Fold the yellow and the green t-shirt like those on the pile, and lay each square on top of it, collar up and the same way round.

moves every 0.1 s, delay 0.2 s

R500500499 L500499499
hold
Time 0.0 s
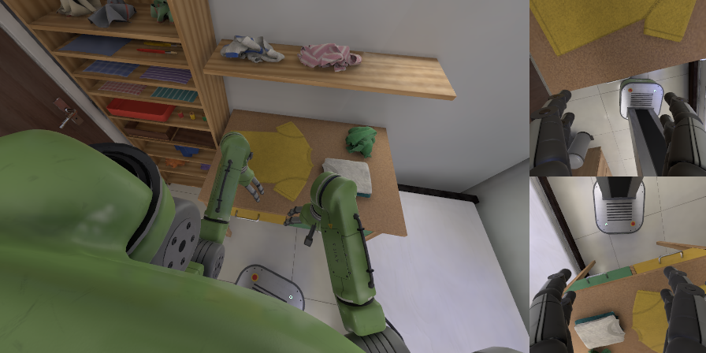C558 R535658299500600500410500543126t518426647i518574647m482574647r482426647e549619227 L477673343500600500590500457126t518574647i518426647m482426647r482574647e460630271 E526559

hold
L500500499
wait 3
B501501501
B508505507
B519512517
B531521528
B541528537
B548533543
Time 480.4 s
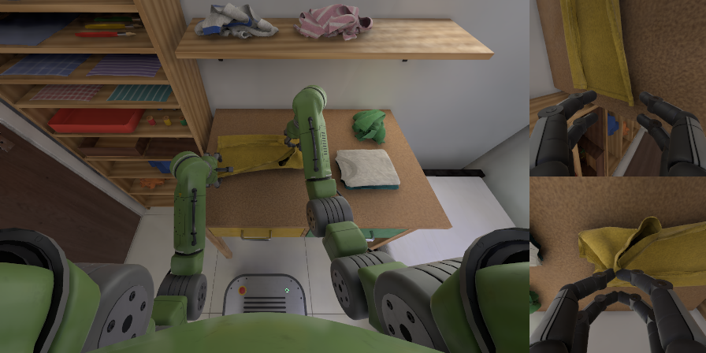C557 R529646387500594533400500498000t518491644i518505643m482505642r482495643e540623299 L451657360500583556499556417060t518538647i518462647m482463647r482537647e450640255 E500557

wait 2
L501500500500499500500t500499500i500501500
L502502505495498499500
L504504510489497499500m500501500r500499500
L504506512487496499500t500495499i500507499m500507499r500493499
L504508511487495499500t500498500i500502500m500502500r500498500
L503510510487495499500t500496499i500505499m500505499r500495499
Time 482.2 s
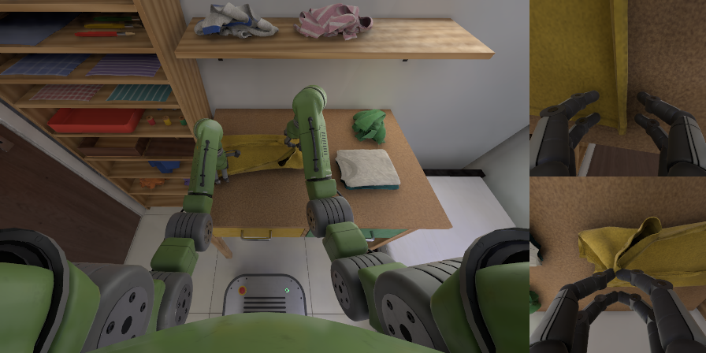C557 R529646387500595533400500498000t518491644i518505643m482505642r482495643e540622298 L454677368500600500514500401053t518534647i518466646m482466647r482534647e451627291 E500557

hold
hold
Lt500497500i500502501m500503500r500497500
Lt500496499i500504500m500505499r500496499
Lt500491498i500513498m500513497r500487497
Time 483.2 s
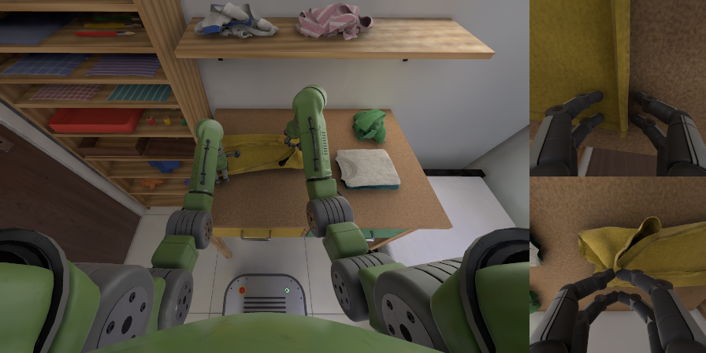C557 R529646387500594533400500498000t518491644i518505643m482505642r482495643e540622299 L453678368500600500515500401040t518528647i518472647m482473646r482528646e451627292 E500557

L500499500t500493498i500510497m500509498r500491498
Lt500501500i500498501m500497501r500502501
Lt500502501
Lt500500502i500498502m500499502r500501502
Lt500499500i500503500m500503500r500497500
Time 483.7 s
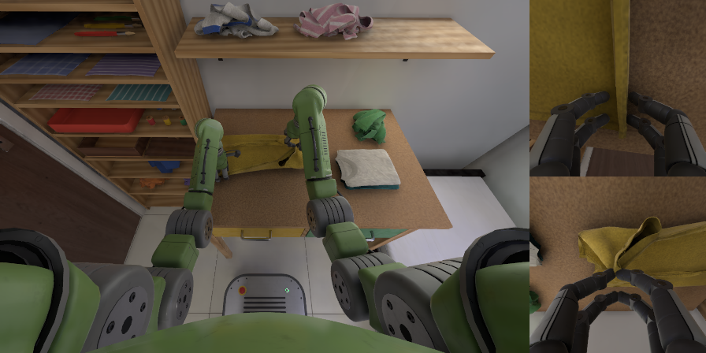C557 R529646387500594533400500498000t518491644i518505643m482505642r482495643e540622298 L453678369500600500515500401030t518524646i518478646m482478646r482522646e451627292 E500557

L500500500t500491497i500514496m500514496r500486496
Lt500498499i500503499m500503499r500498499
L500499499t500493499i500508498m500508498r500493498
Lt500503501i500493502m500494502r500506502
L500499499t500502501i500496502m500496502r500504502
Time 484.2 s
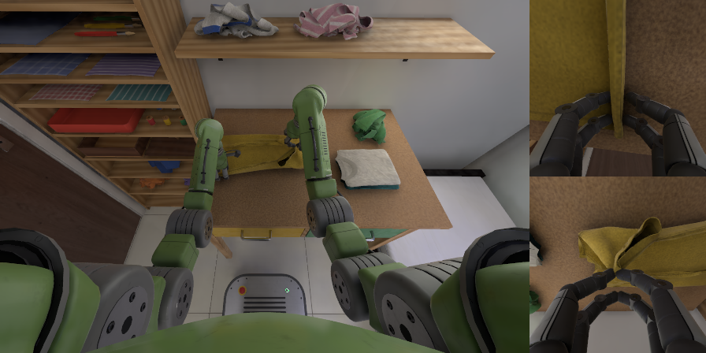C557 R529646387500594533400500498000t518491644i518505643m482505642r482495643e540622298 L453678369500600500515500401017t518518645i518485645m482485645r482516644e451627292 E500557

Lt500500501i500502500m500502500r500499500
L500499500t500500501i500500501m500500501r500500501
Lt500496501i500503501m500503501r500497501
L500499500t500498500i500501500m500501500r500499500
Lt500489496i500515494m500515494r500486495
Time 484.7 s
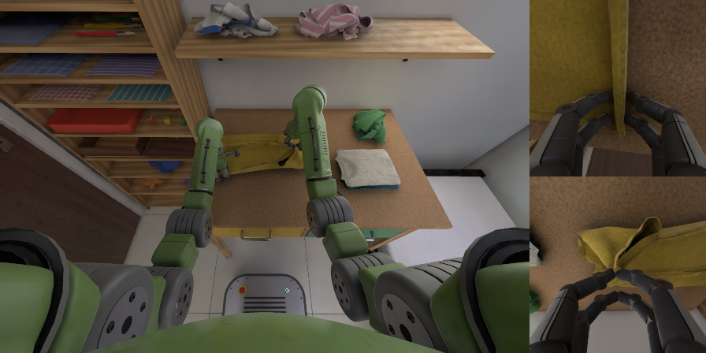C557 R529646387500594533400500498000t518491644i518505643m482505642r482495643e540622298 L453678369500600500515500401018t518518647i518484646m482484646r482517646e451627293 E500557

Lt500498500i500501500m500501500r500498500
Lt500499500i500501500m500501500r500499500
Lt500497499i500503499m500504499r500496499
Li500507498m500507498
Lt500491497i500513495m500512495r500488495
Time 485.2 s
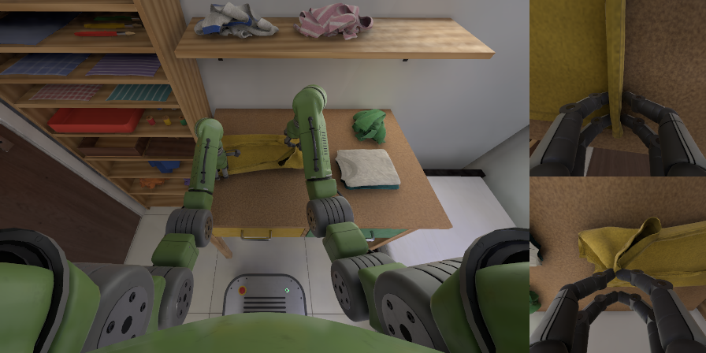C557 R529646387500594533400500498000t518491644i518505643m482505642r482495643e540622298 L453678369500600500515500401006t518512645i518490645m482490645r482511645e451626293 E500557

Lt500487494i500518491m500519491r500481491
L500499500t500481490i500526484m500527484r500473484
Lt500480489i500528483m500529482r500471483
Lt500479488i500528482m500530481
hold
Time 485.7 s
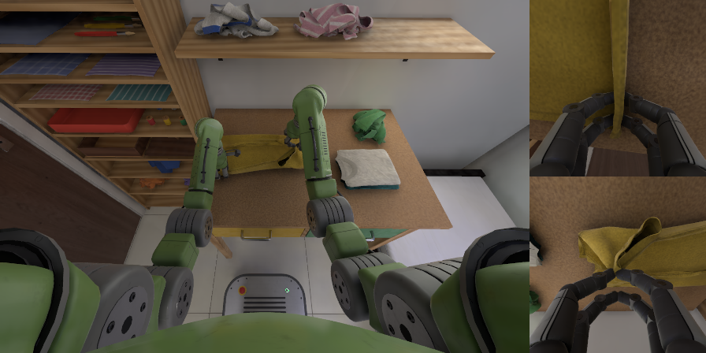C557 R529646387500594533400500498000t518491644i518505643m482505642r482495643e540622298 L453678369500600500514500401000t518508644i518494644m482492644r482508644e451626293 E500557

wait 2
Re499502505
hold
Re499507508
hold
R500500500499499500500 L500499500
R500500506499497500500 L500494502
R501501513499494500500 L499489504500501500500
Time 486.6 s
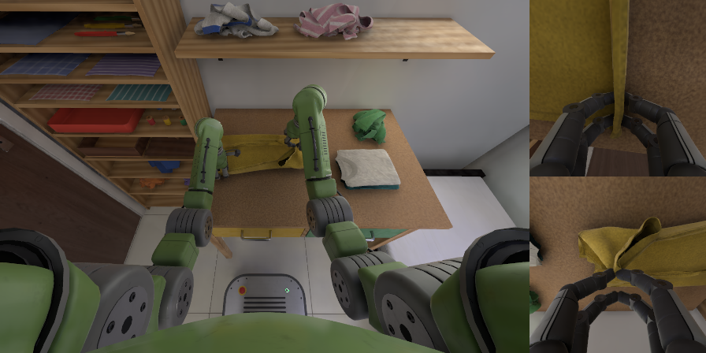C557 R529646387500595533400500498000t518491644i518505643m482505642r482495643e540622299 L453678369500600500514500401000t518508644i518494644m482492644r482508644e451626293 E500557

R501502516498493500500 L499487505500502500500
R501504515498493500500 L500489506500503500500
R501504514499493500500 L500489507
R500504513499493500500 L499490507500502500500r500471483
R500505512498493500500 L499492507500502500500
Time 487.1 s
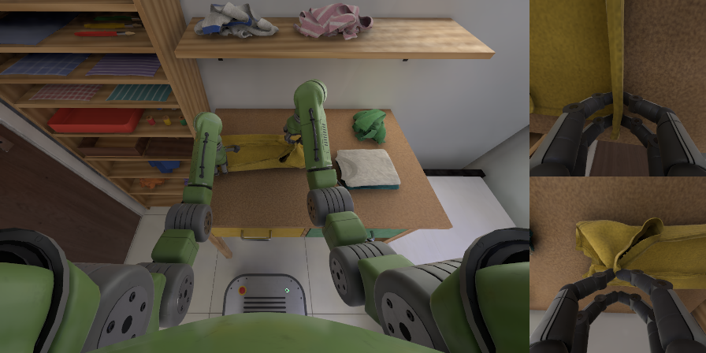C557 R529648395496596529401500486000t518491644i518505643m482505642r482495643e541618306 L453672373500600500511500401000t518508644i518494644m482492644r482508644e451623296 E500557

R500507512498493500500 L500493508500502500500
R500508512499494500500 L500494510500502500500
R500508511499494500500 L499495511501502500500
R501508510499494499500 L499495511501502500500
R501509510499494499500 L500496511500502500500
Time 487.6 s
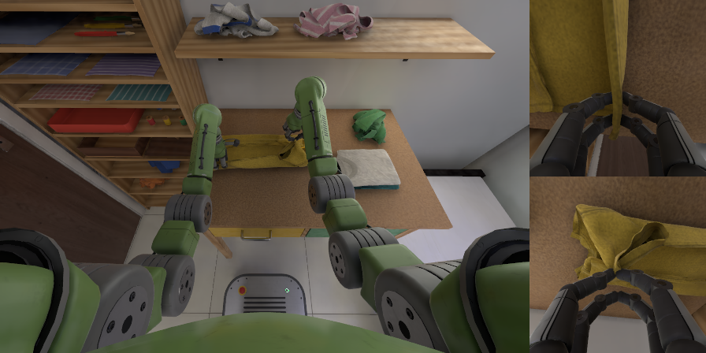C557 R529651401493597525403500475000t518491644i518505643m482505642r482495643e541613313 L453669377500600500508500400000t518508644i518494644m482492644r482507644e451619302 E500557

R500510509499495499500 L500497511500502500500
R500511509499496500500 L499498511501502500500
R500511508499496500500 L499499511501502500500
R501511507498496499500 L500502511500502500500
R500512506498496499500 L500503511500502500500
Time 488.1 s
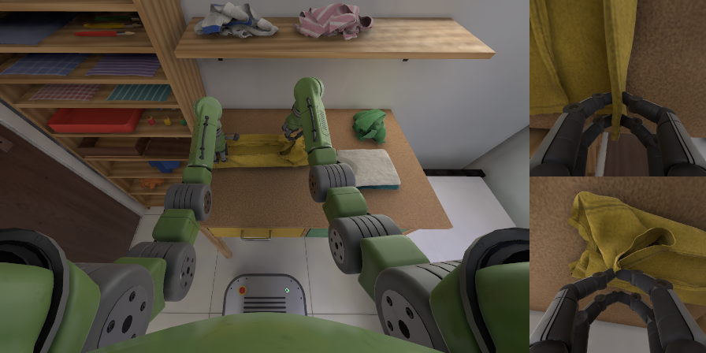C557 R529657407492598521406500466000t518491644i518505643m482505642r482495643e541609318 L452668384500600500504500400000t519508644i518494644m482492644r482507644e451616307 E500557

R500512506499496499500 L500504510501502500500
R500513505499497499500 L500505509501502500500
R500512504499497499500 L500506509501502500500
R500513503499497500500 L500506508
R499514503499498500500 L500507507
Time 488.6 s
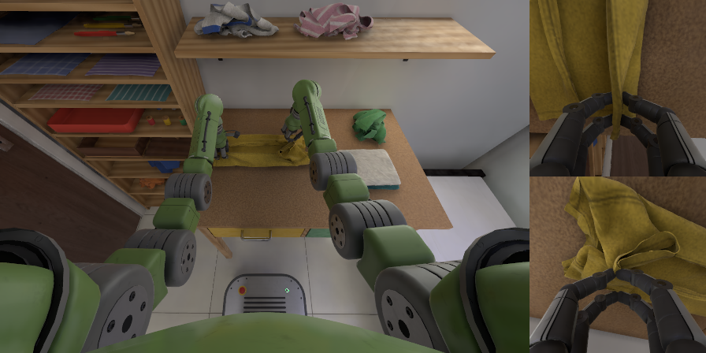C557 R529665410493598516408500460000t518491644i518505643m482505642r482495643e541602323 L452671390500600500501500400000t519508644i518494644m482492644r482507644e451612313 E500557

R500514501499499499500 L500508506
R500511498499499499500e498466513 L500509505
R500506496e499473508 L500506502
hold
hold
